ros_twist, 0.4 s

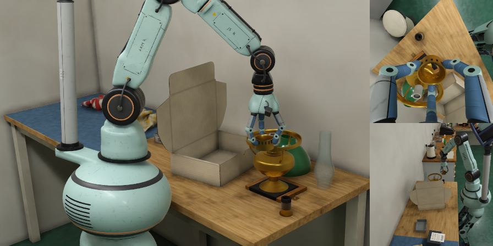R 245 -338 1015, 0 -1 -100, -20 98 -1, 51, tips 0 -32 146, 30 17 146, -30 18 146. Base. Camera -1085 -1191 1592, 71 63 -31, 65 -76 -5

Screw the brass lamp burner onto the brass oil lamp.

twist: {linear: {x: 0.217, y: 0.073, z: 0.052}, angular: {x: 0.00, y: 0.02, z: 0.77}}
gripper: {position: 0.037}
thumb: {thumb_x: 0.000, thumb_y: 0.000, thumb_z: 0.000}
index: {index_x: 0.000, index_y: 0.000, index_z: 0.000}
middle: {middle_x: 0.000, middle_y: 0.000, middle_z: 0.000}
cmd_vel: {linear: {x: 0.000, y: 0.000}, angular: {z: 0.000}}
